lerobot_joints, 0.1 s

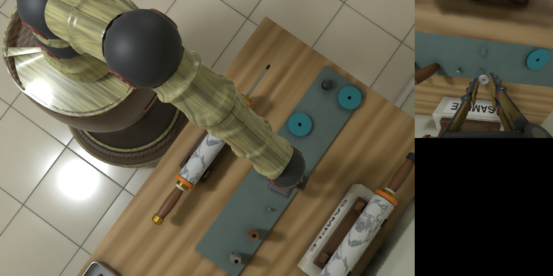R joints -1 13 36 93 0 25 -6, 628 14 80, 22 0 -98, -13 99 -2, 25. Torso joints 239. Base. Camera 467 -99 1352, -6 7 -100, 83 56 -1
{"j1.pos": -1.3, "j2.pos": 13.2, "j3.pos": 35.7, "j4.pos": 93.2, "j5.pos": -0.1, "j6.pos": 25.1, "j7.pos": -6.3, "grip.pos": 19, "t1.pos": 238.9, "forward.pos": 0.0, "left.pos": 0.0, "turn_left.pos": 0.0}

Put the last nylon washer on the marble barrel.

{"j1.pos": -6.2, "j2.pos": 14.8, "j3.pos": 33.8, "j4.pos": 91.4, "j5.pos": -9.0, "j6.pos": 32.9, "j7.pos": 0.7, "grip.pos": 16, "t1.pos": 238.8, "forward.pos": 0.0, "left.pos": -0.1, "turn_left.pos": 0.0}
